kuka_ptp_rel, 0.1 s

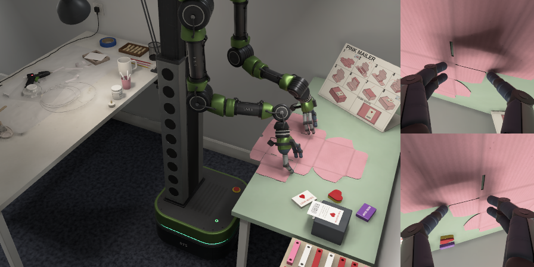R joints -17 -4 94 -35 -80 -58, 515 -143 827, 42 19 -89, 0 98 20, 72, tips 0 -45 146, 12 44 147, -12 44 147. L joints -17 -4 94 -35 -80 -58, 515 143 827, 43 -19 -88, 1 98 -21, 73, tips 0 45 145, 12 -45 147, -12 -45 147. Torso joints 714. Base. Camera 803 -1580 2052, -37 71 -60, 89 46 0

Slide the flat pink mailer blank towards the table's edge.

R: PTP_REL {A1 -0.11, A2 -0.32, A3 0.27, A4 -0.01, A5 -0.05, A6 0.10}
R: GRIP(72.7)
L: PTP_REL {A1 -0.13, A2 -0.28, A3 0.24, A4 -0.01, A5 -0.07, A6 0.12}
L: GRIP(73.3)
